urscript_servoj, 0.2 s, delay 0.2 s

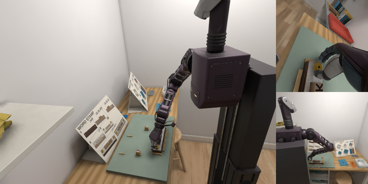R joints 11 52 -69 107 17 -29 18, 291 -118 76, 0 -1 -100, 62 79 -1, 30, tips 13 18 104, 19 61 105, 5 60 106, -8 34 53, -18 33 48. Torso joints 888. Base. Camera 324 617 835, 6 -89 -45, -99 -1 -11
servoj([0.1885, 0.9005, -1.2033, 1.8748, 0.3038, -0.4986, 0.3187])
rq_move(162)
set_thumb([0.013, 0.018, 0.104])
set_index([0.019, 0.061, 0.105])
set_middle([0.005, 0.060, 0.106])
set_ring([-0.008, 0.034, 0.053])
set_little([-0.018, 0.033, 0.048])
set_torso([0.888])
set_base([0.000, 0.000, 0.0000])

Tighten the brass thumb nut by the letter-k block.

servoj([0.7942, 0.8813, -1.8580, 1.7159, 1.4208, -0.3114, -0.8798])
set_index([0.020, 0.061, 0.105])
set_middle([0.005, 0.060, 0.105])
set_ring([-0.008, 0.034, 0.055])
set_little([-0.018, 0.033, 0.049])
set_base([0.000, 0.000, -0.0002])
